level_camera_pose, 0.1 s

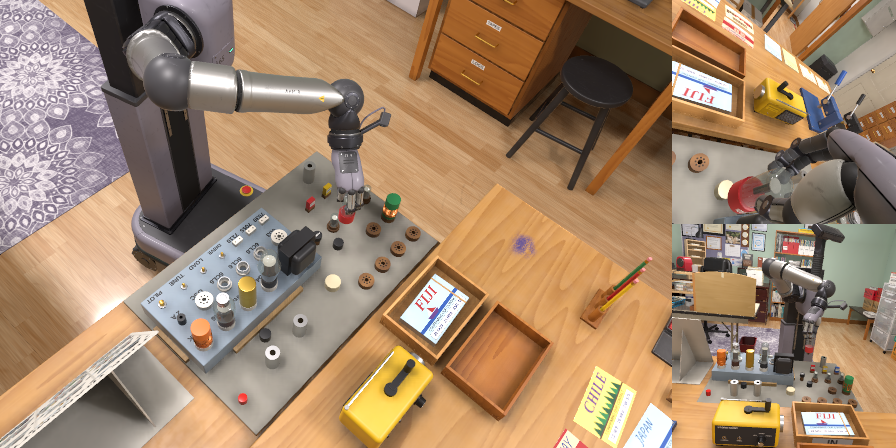R 118 844 632, 2 100 0, 15 0 -99, 21, tips 13 21 104, 21 54 105, 5 55 105, -9 36 47. Base. Camera 1089, 9 82 56, 99 -11 0
R529711408502600500515500401021t500500500i500500500m500500500r500500500 B500500500

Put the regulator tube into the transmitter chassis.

R510713410502600501515501401006t503526490i498486495m500489495
